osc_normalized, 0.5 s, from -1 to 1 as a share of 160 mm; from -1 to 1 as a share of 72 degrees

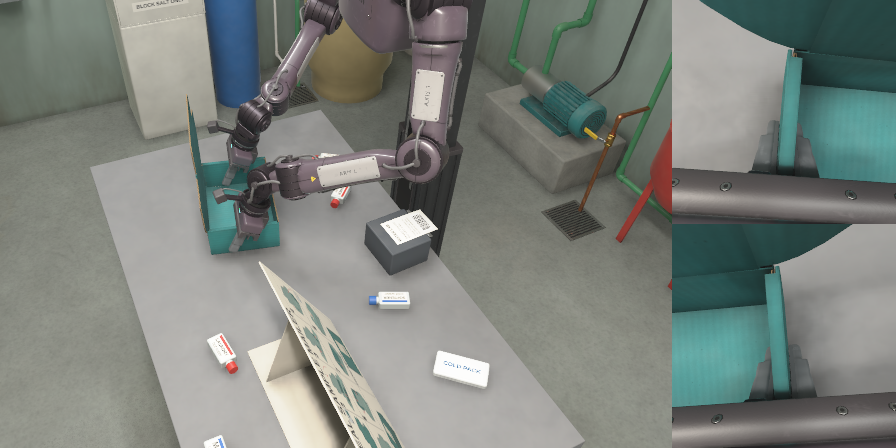R 420 -119 23, 41 -7 -91, -17 -99 0, 10. L 465 122 23, 41 -6 -91, -16 -99 0, 9. Base. Camera 650 1155 1118, -28 -65 -70, -93 37 3

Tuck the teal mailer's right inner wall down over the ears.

[0.001, -0.011, -0.003, -0.011, 0.006, 0.004, 0.64, 0.000, 0.000, 0.000, 0.000, 0.000, 0.000, 0.88, 0.000, 0.000, 0.000]
